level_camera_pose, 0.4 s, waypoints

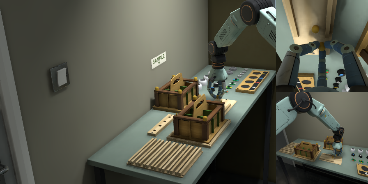R 351 730 1821, 0 100 0, -52 0 86, 12, tips 0 -14 146, 12 7 146, -11 7 146. Base. Camera 772, -3 35 94, 100 8 0
R588682705500600500448500586012t500500500i500500500m500500500 B500500500

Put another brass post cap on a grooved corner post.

R583667671500600500426500568000t500509496i489493494m511493493
